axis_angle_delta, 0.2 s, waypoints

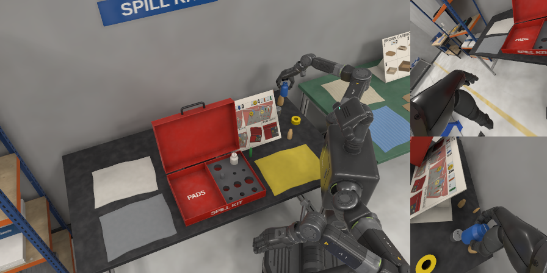R 244 -693 224, 0 0 -100, 100 -8 0, 36, tips 15 22 124, 24 72 125, 6 73 125, -10 42 56, -22 41 51. L 268 394 338, 0 0 -100, -100 0 0, 96, tips 15 12 123, 21 -106 124, 4 -106 125, -13 -107 122, -28 -104 102. Base. Camera 341 983 1484, 17 -68 -71, -98 -19 -5

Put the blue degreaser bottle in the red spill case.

right position: -3.0 2.8 1.5; rotation: 0.00 0.62 0.79 0.6; gripper: 2.1; thumb: 0.1 2.4 -0.6; index: -0.2 -1.3 -0.3; middle: 0.0 -1.2 -0.3; ring: 0.0 0.0 0.0; little: 0.0 0.0 0.0
left position: 0.0 0.0 0.0; rotation: -0.98 -0.17 0.11 0.1
base: 0.0 0.0 0.0
